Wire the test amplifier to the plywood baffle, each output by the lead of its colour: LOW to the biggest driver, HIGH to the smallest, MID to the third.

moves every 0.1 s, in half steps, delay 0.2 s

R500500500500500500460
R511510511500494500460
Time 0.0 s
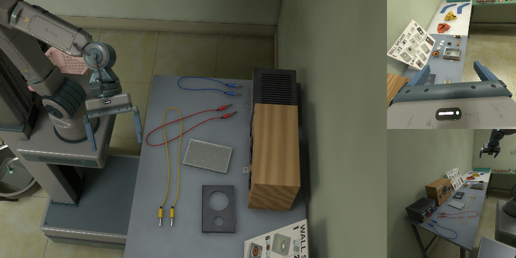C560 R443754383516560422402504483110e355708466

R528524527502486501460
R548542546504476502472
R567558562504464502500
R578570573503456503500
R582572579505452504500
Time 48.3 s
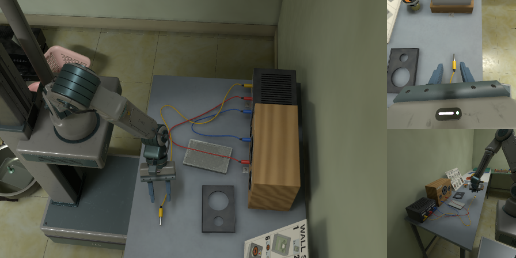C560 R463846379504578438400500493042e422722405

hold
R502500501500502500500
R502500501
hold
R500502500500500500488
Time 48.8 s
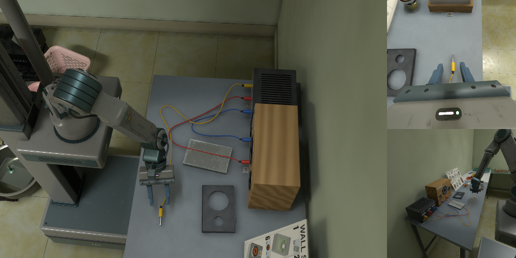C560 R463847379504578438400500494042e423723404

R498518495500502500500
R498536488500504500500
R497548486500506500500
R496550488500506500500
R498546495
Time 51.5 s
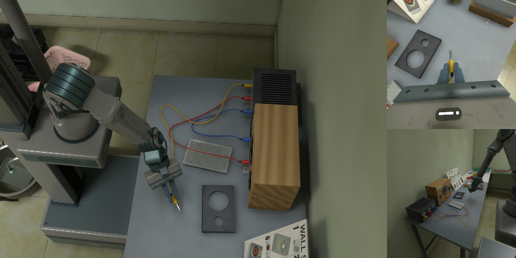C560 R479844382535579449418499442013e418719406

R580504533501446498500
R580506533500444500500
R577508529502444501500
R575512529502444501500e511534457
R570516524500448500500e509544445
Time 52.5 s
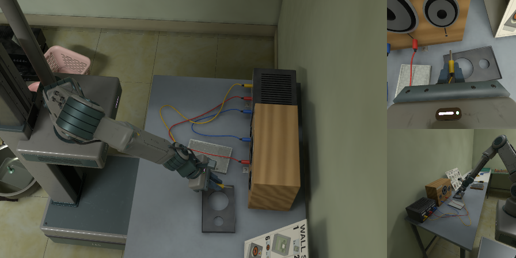C560 R517851396561579495491501400013e425735390

R513512499e514514497
Re504504500
hold
hold
R515500500
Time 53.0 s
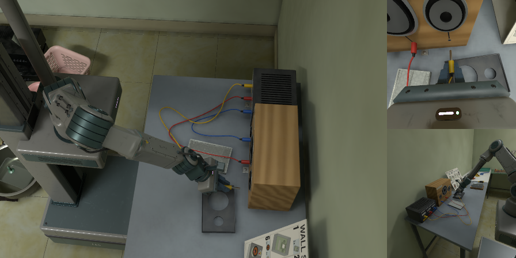C560 R519853395561579495492500400013e428739388

R529500499501500498500
R536500497
R532500496
R529498499498500499500
R524498499
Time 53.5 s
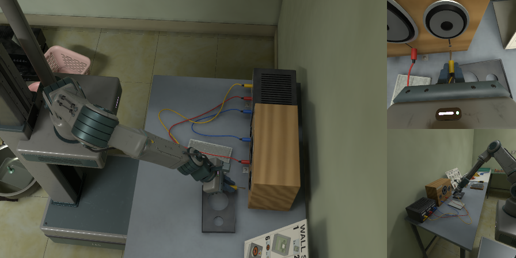C560 R526853395562579495492501400013e432740390

R520498498
R520498498
R520498499
R520498499
R522498498499500497500
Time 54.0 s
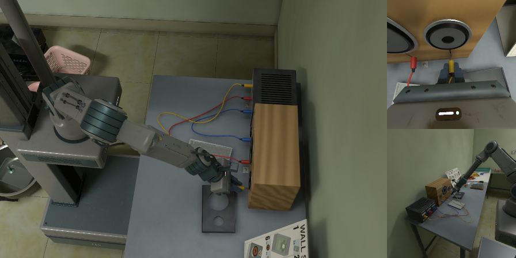C560 R531853395561579495492500400013e437740394

R522498500500500496500
R522498498
R527496498
R533496498
R534496501
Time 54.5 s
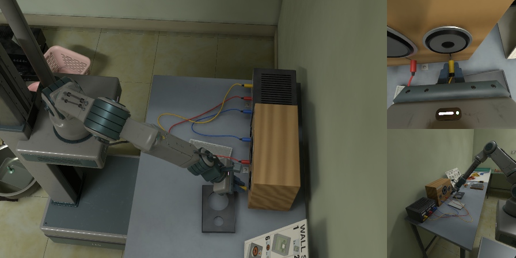C560 R533853395561579495492501400013e439741396

R530496501498498495500
hold
hold
R510498502500500496500
R497500503499500497500
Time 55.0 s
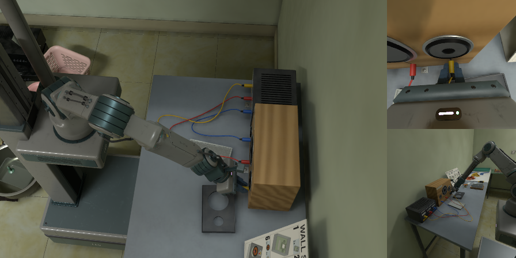C560 R535853394561579495492500400013e441741397

R494500504
R495500502501498498500
hold
hold
R496498505502498501529
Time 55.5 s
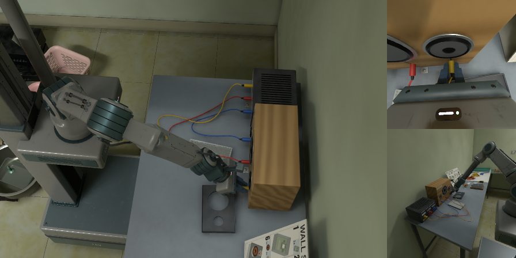C560 R535853394562578495492500400013e439741395

R497498503
R498496499500500500500
R498496499
R488484502
R475470503498502499500
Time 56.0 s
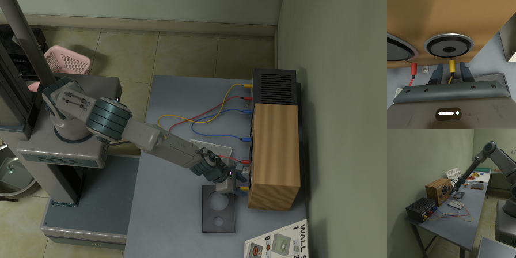C560 R534852395562578495492500400042e439741395

R458450502
R443438507
R430434508
R425442510
R425454508
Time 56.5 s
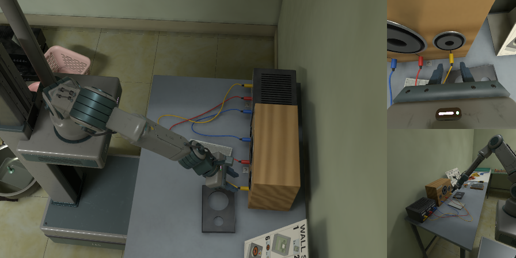C560 R522840396562578494491499400042e427729399

R432464507
R448474505
R464482503
R482490501
R493496501
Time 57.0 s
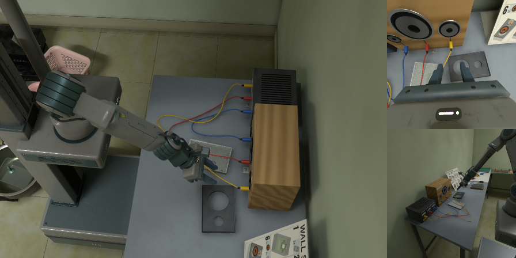C560 R507831397562578494491499400042e412720401

hold
hold
hold
hold
hold
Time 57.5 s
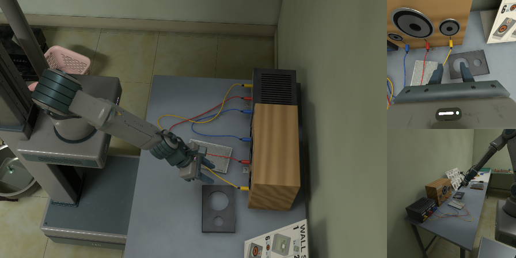C560 R506831397562578494491499400042e411719402

hold
hold
hold
hold
hold
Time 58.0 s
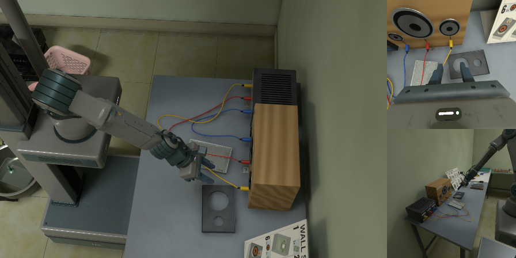C560 R506831397562578494491499400042e411719402

done
